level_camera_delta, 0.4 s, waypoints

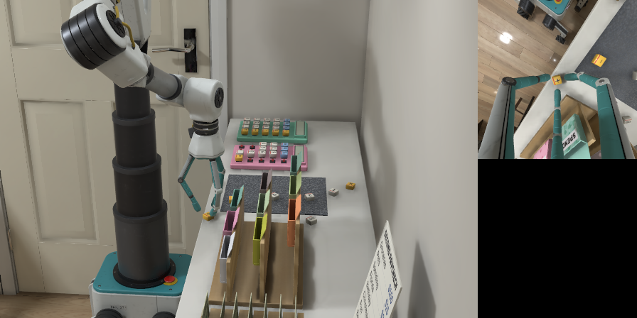R -78 821 1528, 0 100 0, 100 0 -6, 34, tips 0 -24 200, 20 12 200, -20 12 200. Base. Camera 853, 0 41 91, 100 0 0

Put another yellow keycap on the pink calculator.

R498517499500497500501t500500500i500500500m500500500 B500500500
